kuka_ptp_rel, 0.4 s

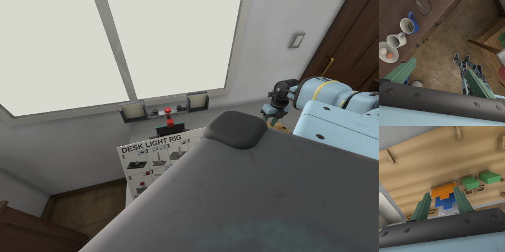R joints 100 120 -105 91 -91 76 9, 115 -725 960, 0 0 -100, -61 -79 0, 50. L joints 7 116 12 105 117 -91 18, 347 479 1215, 0 0 -100, 0 -100 0, 110. Torso joints 510. Base. Head -49 43. Camera 77 -62 1441, 48 -55 -68, -75 -66 0

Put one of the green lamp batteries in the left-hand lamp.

R: PTP_REL {A1 2.67, A2 1.26, A3 -7.28, A4 -12.27, A5 2.73, A6 -4.94, A7 -17.66}
L: PTP_REL {A1 0.54, A2 -0.12, A3 -0.06, A4 0.03, A5 -0.02, A6 -0.23, A7 -0.01}
SET_torso({t1 -1.0})
